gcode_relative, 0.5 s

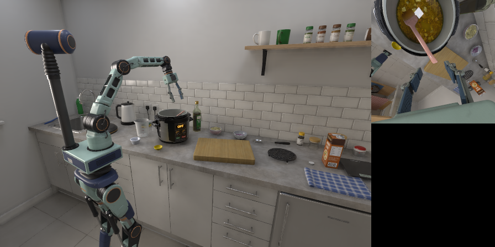R 602 -143 377, 4 -35 -94, 95 -26 14, 70. Base. Camera -496 -1005 653, 77 55 -33, 58 -82 -2

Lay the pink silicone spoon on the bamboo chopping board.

G91 G1 X8.4 Y1.9 Z-10.9 A-2.0 B8.6 C14.2 S70.4
